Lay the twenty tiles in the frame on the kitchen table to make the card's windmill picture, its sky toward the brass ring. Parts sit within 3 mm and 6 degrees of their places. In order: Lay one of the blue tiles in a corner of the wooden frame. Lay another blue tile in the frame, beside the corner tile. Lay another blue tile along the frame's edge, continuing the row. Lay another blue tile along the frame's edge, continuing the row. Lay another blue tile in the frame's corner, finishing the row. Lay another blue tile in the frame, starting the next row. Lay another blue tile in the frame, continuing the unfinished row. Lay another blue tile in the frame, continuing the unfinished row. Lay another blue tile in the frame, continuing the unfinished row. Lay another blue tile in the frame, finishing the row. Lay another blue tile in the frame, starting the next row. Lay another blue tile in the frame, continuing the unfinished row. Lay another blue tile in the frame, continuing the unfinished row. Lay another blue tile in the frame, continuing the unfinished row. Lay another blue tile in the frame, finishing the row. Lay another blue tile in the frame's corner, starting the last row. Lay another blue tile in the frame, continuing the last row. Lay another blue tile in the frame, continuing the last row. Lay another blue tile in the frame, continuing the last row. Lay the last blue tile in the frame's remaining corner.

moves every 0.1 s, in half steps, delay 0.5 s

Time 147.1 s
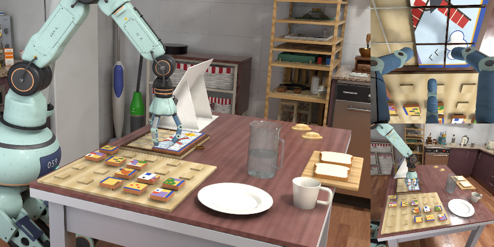C515 R485617639500600499560500420067t500459647i536521647m465521647e422494645

R506490383500462500500
R508490384498462499500
R507490386498464499500
R507492386497464501500
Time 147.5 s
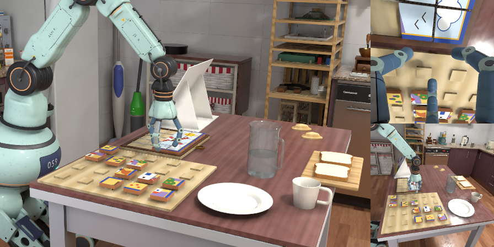C515 R486616621500600500572500430067t500459647i536521647m465521647e423496639

R508494384498462499500
R508494382500462500500
R507494381498464499500
R508500384498464499500
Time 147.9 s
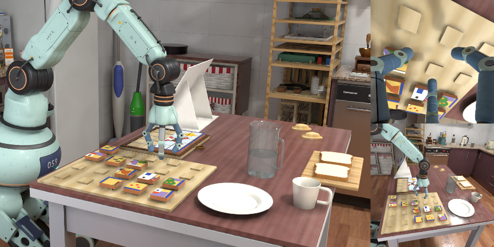C515 R488613595500600501588500453067t500459647i536521647m465521647e425500628

R507504390498466499500
R505512405498470499500
R504518424498476499500
R504520454498484499500
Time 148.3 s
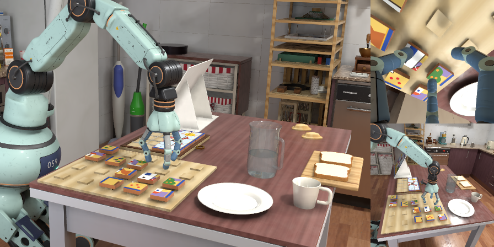C515 R489612570500600501598500480067t500459647i536521647m465521647e428509616

R503520477498490499500
R501512492
hold
hold
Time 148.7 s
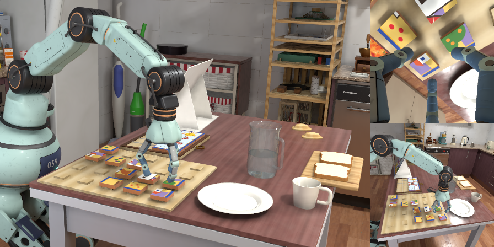C515 R491612546500600501600500506067t500459647i536521647m465521647e431523602

hold
hold
R501510503500498500500
R500520504500494500500
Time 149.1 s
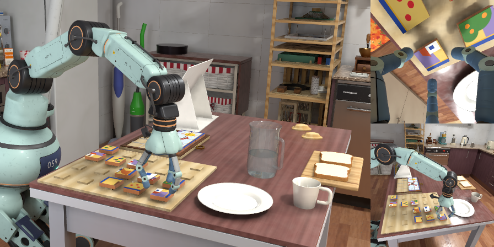C515 R491616539500600500599500514067t500459647i536521647m465521647e432530598

R501522503
R502520501t500501500i499500500m501500500
R500516500t500505499i495497499m505497499
R500512500t500505500i496498500m504497500
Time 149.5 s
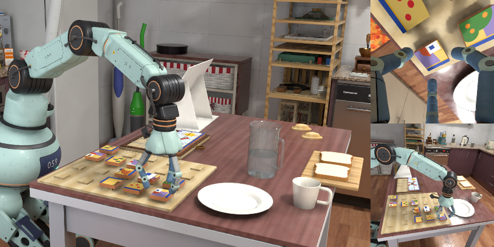C515 R491616539500600500599500514067t500459647i536521647m465521647e432530598

Rt500506500i496498500m504498500
R500502500t500504499i495497499m505497499
Rt500506498i492496498m508496498
Rm507495498
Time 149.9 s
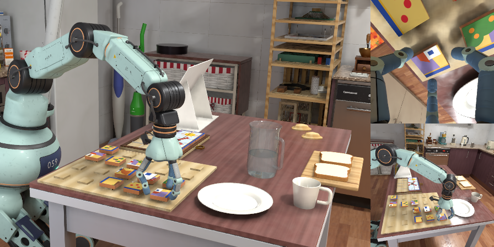C515 R491621539500600500599500517066t500459647i536520647m465520647e432532597

Rt500506499i495497499m507494498
R500498500t500506499
R500488500m506493498
R500476504
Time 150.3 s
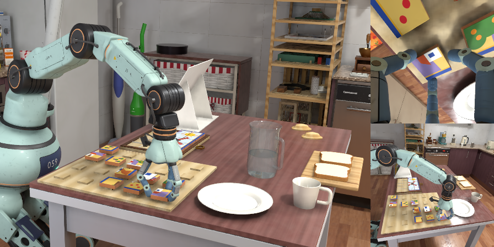C515 R491622539500600500599500517054t500465646i530517646m469518646e432532597

R500466522500496500500
R500460546500494500500
R501462581500488500500
R501470605500482500500
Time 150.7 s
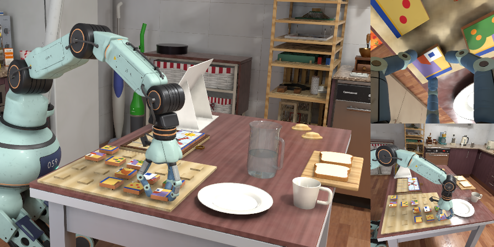C515 R491622539500600500599500517051t500465646i527516645m471519646e432532597

R502476620502476501500
R501482622502472501500
R501486622502466501500
R501488626501460503500
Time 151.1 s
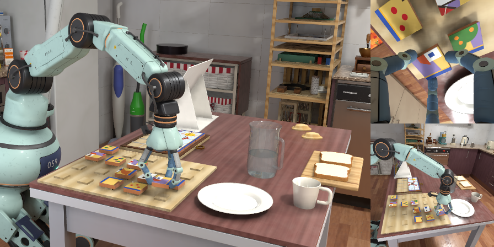C515 R491615547500600500598500520051t500465646i527515645m470518646e431525601

R502490624502458501500m506492498
R502494624503458499500
R501496622503460499500
R501496622503460499500
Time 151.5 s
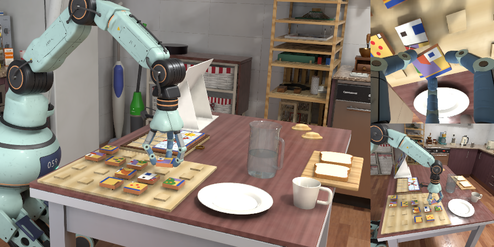C515 R492610573501600500592499539051t500465646i527515645m470518646e429509616

R500498624503460497500
R500500624504460495500
R502500624503458493500
R502502624503458493500
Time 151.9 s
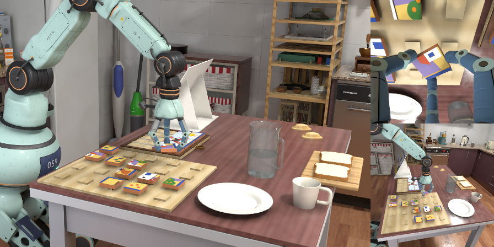C515 R492608600501600500575499566051t500465646i526515645m470517646e425500630

R500504624503460493500
R502506620503460493500
R501508622502458494500
R503510623500460494500
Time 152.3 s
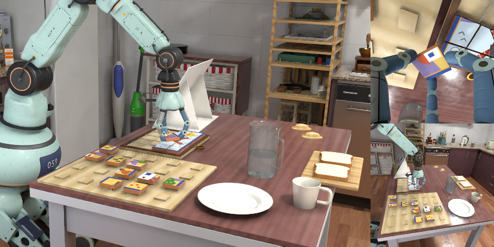C515 R492608628504600502552497586051t500465646i526515645m470517646e422494640

R502512620501466492500
R500514617503468493500i498499499
R500518602502474494500
R502522583502480496500
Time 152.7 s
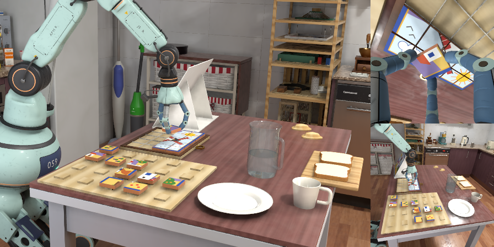C515 R492609656508600504522494597051t500465646i526515645m470517646e419492649

R501522555502486496500
R500520530502492496500
R501510513
R501504503
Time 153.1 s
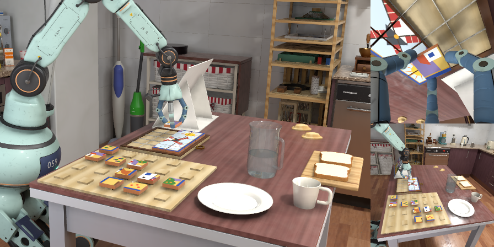C515 R492612682512599507495494600051t500465646i526516645m470517646e421493658

hold
Ri499498500
hold
R496502500498500499500
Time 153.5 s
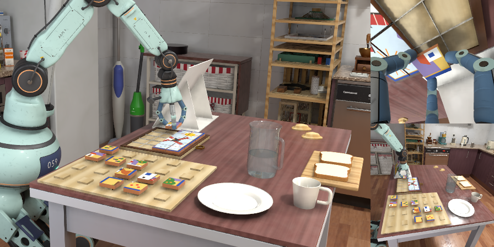C515 R492616693514599508486494599051t500465646i526516645m470517646e424496663

R491504501
R493506501498502499500
R497510501
R499514502
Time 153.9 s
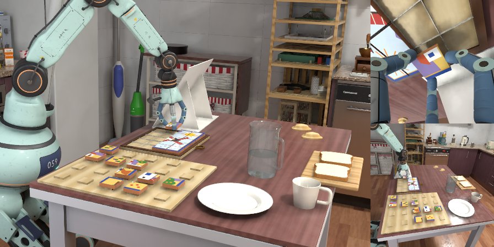C515 R492617693514599509486493599051t500465646i527515645m470517646e424496663

R500516500
R500512500
R500508500
R500506500
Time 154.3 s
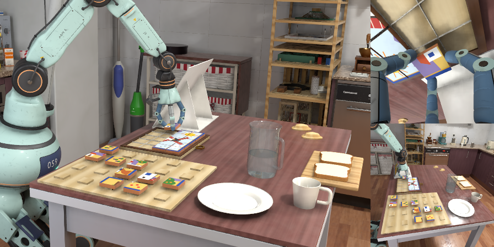C515 R491618693514599507487495599051t500465646i527515646m470517646e424496664

R498504499
hold
hold
R497500501497498501500t500505499m505495499
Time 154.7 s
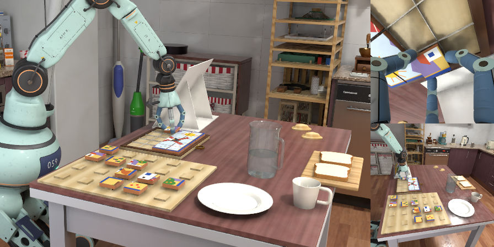C515 R491621693514599507487495599051t500465646i527515646m470517646e426497664

R497500503496498498500t500502500i500499500m502498500
R497500503498498499500t500499500i501501500m499500500
R497500501500496500500t500497500i503502500m498501500
R500500500500498500500t500495499i505503500m496502499
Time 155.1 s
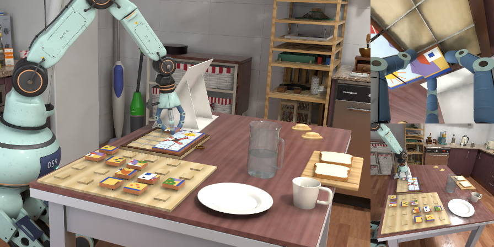C515 R491621693514599507487495599051t500465646i527515646m470517646e426497664

Rt500495500i507504501m496503500
Rt500497500i506504501m497502500
Rm499501500
R500498500
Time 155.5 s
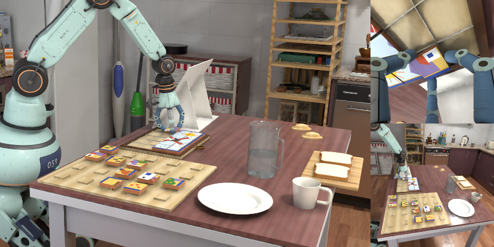C515 R490621693515599506485496599054t500464647i527515646m468518647e426497665

R500488500
R496476498
R490466487500508500500
R478460469501518503500
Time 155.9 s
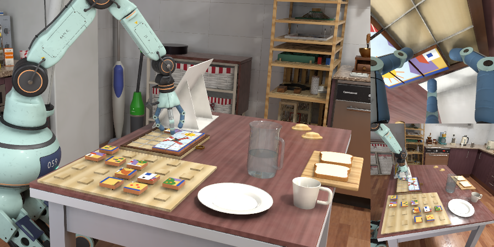C515 R490621693515599506485496599065t500459646i534519646m464520647e426497665

R463462443504532506500
R449468424505548509500
R440476412504568510500
R435482407503582512500
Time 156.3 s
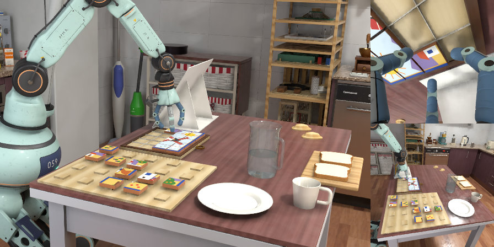C515 R490618693515599506486496599066t500459646i535520647m464520646e424496664

R434488405503588512500
R436492406503590512500
R436496406502590512500
R436498406500592511500
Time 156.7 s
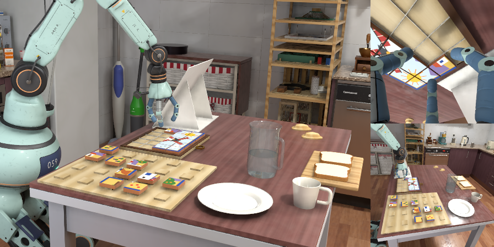C515 R481610679512599505516493599066t500459646i535520647m464520646e415489658

R435500403499594508500
R437504406497590507500
R437508406497590507500
R435510403498594506500
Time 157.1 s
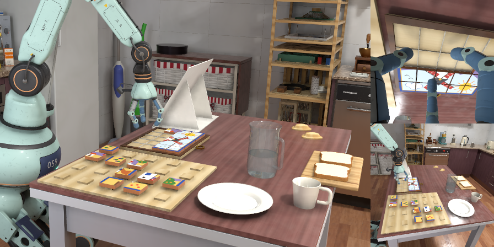C515 R466608658506600503574493567066t500459646i535520647m464520646e404483651

R435514407499590502500
R438518411497586501500
R449522424497574501500
R460524440497560501500
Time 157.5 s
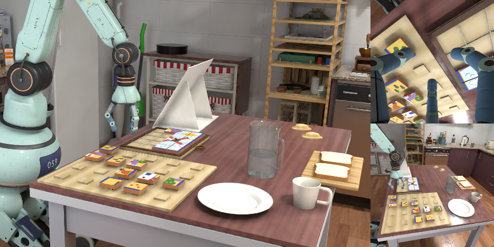C515 R452608637501600501600499503066t500459646i535520647m464520646e395480648

R473524461497540501500
R487522479499524502500
R495514491499512502500
hold
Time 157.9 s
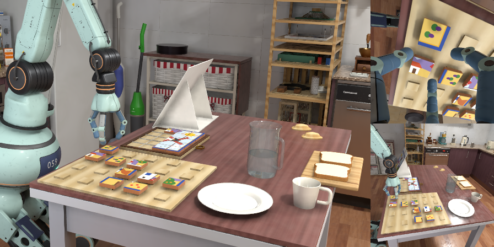C515 R438611617501600501581500441066t500459646i535520647m464520646e393480646

hold
hold
R501510498500504500500
R501520498500508500500
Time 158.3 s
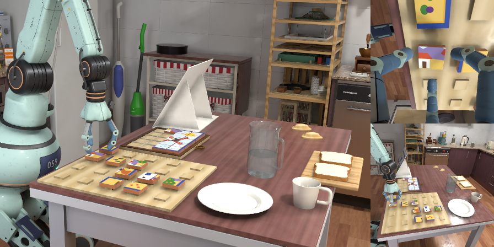C515 R434616610500600501562501421066t500459646i535520647m464520646e396481641

R501524498500506500500
R500522500
R498516499t500504499i495497499m505497499
R500510500t500504500i496498500m504498500
